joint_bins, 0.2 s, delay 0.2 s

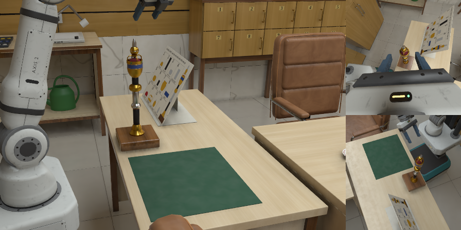R joints -9 11 79 45 91 89, 507 227 498, -12 69 -71, 98 17 0, 64. Torso joints 381. Camera 20 -939 651, 42 83 -37, 89 -45 1

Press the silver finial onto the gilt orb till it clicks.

done
